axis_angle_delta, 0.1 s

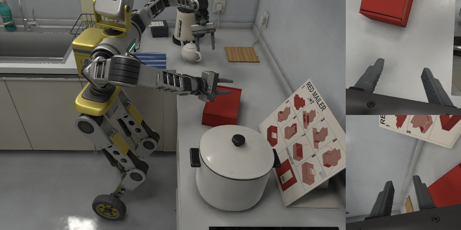R 540 -90 237, 78 57 -26, -2 -39 -92, 34. L 405 265 211, 25 -24 -94, -97 0 -25, 66. Base. Camera 520 -1084 896, -15 75 -64, 98 22 2

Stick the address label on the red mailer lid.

right position: 0.0 0.1 0.0; rotation: 0.00 0.00 1.00 0.5
left position: -0.1 0.1 0.0
base: 0.0 0.0 3.5
